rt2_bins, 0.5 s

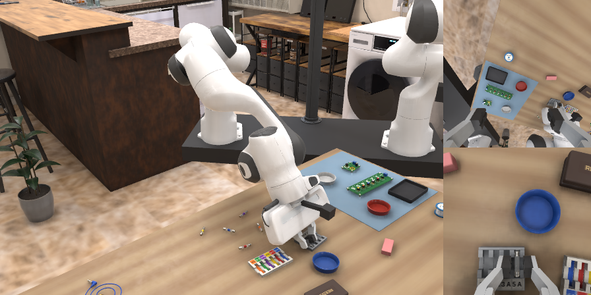R 755 18 20, 28 42 -86, 83 -56 0, 15. L 593 334 277, 0 0 -100, 96 -27 0, 80. Camera 1578 18 678, -87 -21 -45, -22 98 -4

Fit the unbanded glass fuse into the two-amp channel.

0 128 128 128 128 128 128 235 128 128 128 128 128 128 0
